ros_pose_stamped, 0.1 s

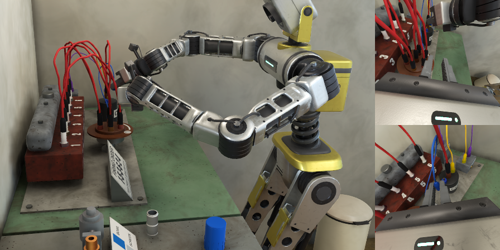R 596 -231 190, 64 -52 -57, -65 -76 -4, 12. L 536 -21 202, 7 -91 -41, -100 -7 0, 23. Base. Camera 571 1270 608, -15 -92 -35, -99 14 4
right_pose: {position: {x: 0.5959, y: -0.2312, z: 0.1895}, orientation: {x: 0.827, y: -0.317, z: 0.442, w: 0.144}}
right_gripper: {position: 0.0124}
left_pose: {position: {x: 0.5361, y: -0.0214, z: 0.2019}, orientation: {x: 0.617, y: -0.571, z: 0.395, w: 0.370}}
left_gripper: {position: 0.0228}
base: {forward: 0.0000, left: 0.0000, turn_left: 0.000}

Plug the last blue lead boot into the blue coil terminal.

right_pose: {position: {x: 0.6114, y: -0.2561, z: 0.1817}, orientation: {x: 0.799, y: -0.373, z: 0.432, w: 0.188}}
right_gripper: {position: 0.0002}
left_pose: {position: {x: 0.5361, y: -0.0217, z: 0.2014}, orientation: {x: 0.617, y: -0.571, z: 0.395, w: 0.370}}
base: {forward: 0.0001, left: 0.0000, turn_left: 0.000}
